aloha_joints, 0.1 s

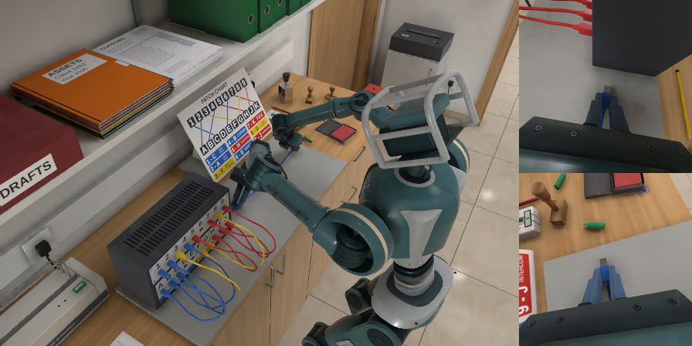R joints 97 12 -123 57 -93 86 127, 604 -225 43, 7 -53 -84, -99 -14 0, 14. L joints 99 1 -129 59 -81 97 149, 538 162 44, -9 64 -76, 99 13 0, 14. Torso joints 402. Base. Camera -276 888 1150, 52 -54 -66, -72 -69 0
[1.720, 0.011, -2.254, 1.023, -1.420, 1.698, 2.599, 0.12, 1.695, 0.201, -2.155, 0.992, -1.618, 1.506, 2.210, 0.12, 0.402, 0.000, 0.000, 0.000]

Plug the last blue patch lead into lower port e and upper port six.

[1.841, 0.037, -2.226, 1.144, -1.428, 1.724, 2.536, 0.00, 1.823, 0.255, -2.166, 1.141, -1.593, 1.535, 2.177, 0.00, 0.402, 0.000, 0.000, 0.000]
